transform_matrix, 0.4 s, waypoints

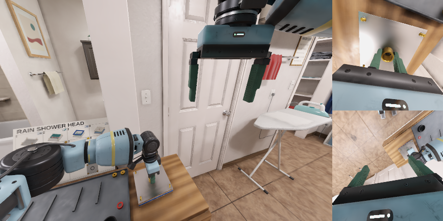R 420 -106 486, 0 0 -100, 0 100 0, 110. L 558 86 50, 1 0 -100, 91 42 1, 32. Base. Camera 182 3 543, 93 3 -36, 3 -100 0
right matrix: -1.000 0.000 0.000 0.420 0.000 1.000 0.002 -0.106 0.000 0.002 -1.000 0.486; gripper: 0.110
left matrix: -0.423 0.906 0.013 0.558 0.906 0.423 0.002 0.086 -0.004 0.012 -1.000 0.050; gripper: 0.032
base: 0.000 0.000 0.000

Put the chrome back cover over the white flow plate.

right matrix: -1.000 -0.001 0.002 0.419 -0.001 1.000 0.002 -0.106 -0.002 0.002 -1.000 0.487
left matrix: -0.419 0.908 0.005 0.543 0.908 0.419 0.000 0.080 -0.002 0.005 -1.000 0.051; gripper: 0.000
